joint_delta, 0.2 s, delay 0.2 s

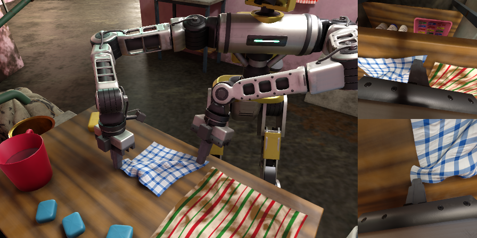R joints 67 77 -75 103 -101 80 -124, 414 -414 14, 8 -4 -100, 50 86 0, 0. L joints 96 -11 -109 92 -110 60 -105, 371 -173 17, 32 -26 -91, 61 80 -1, 0. Torso joints 330. Camera 888 -162 547, -79 -12 -60, -13 99 -2

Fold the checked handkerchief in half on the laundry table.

R497501497500500499499500 L507503508506503500497500
